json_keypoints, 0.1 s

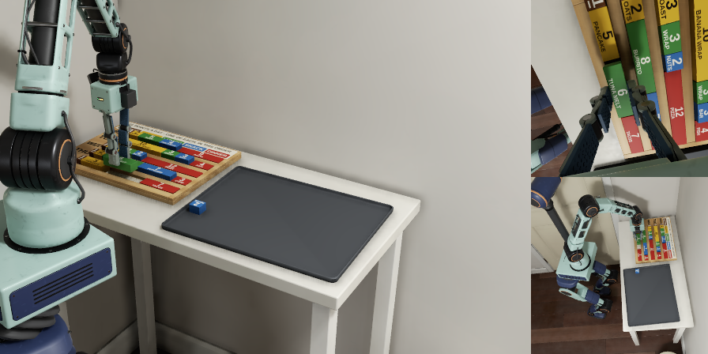R 387 272 73, -1 0 -100, 97 23 -1, 25. Base. Camera -548 -1069 845, 65 60 -46, 69 -73 1
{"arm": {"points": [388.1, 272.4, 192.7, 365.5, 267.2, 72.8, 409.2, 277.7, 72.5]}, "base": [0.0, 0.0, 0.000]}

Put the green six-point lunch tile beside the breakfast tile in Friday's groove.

{"arm": {"points": [387.0, 274.1, 192.7, 369.7, 270.3, 72.8, 402.9, 278.0, 72.6]}, "base": [-0.2, 0.0, 0.000]}
